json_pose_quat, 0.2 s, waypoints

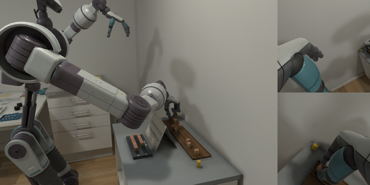R 774 119 44, 3 0 -100, 98 19 3, 5, tips 21 39 153, 24 74 155, 8 54 93. L 480 462 584, 0 0 -100, -100 0 0, 119, tips 21 14 152, 30 -130 154, 6 -130 154. Base. Camera 278 -1092 619, 20 93 -30, 97 -22 -3
{"right": {"position": [0.774, 0.119, 0.044], "rotation": [0.011, 0.637, 0.770, 0.012], "gripper": 0.005, "thumb": [0.021, 0.039, 0.153], "index": [0.024, 0.074, 0.155], "middle": [0.008, 0.054, 0.093]}, "left": {"position": [0.480, 0.462, 0.584], "rotation": [0.001, 0.707, -0.708, 0.001], "gripper": 0.119, "thumb": [0.021, 0.014, 0.152], "index": [0.030, -0.130, 0.154], "middle": [0.006, -0.130, 0.154]}, "base": [0.000, 0.000, 0.000]}

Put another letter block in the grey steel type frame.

{"right": {"position": [0.774, 0.119, 0.046], "gripper": 0.001, "thumb": [0.022, 0.052, 0.149], "index": [0.025, 0.062, 0.151], "middle": [0.008, 0.053, 0.089]}}
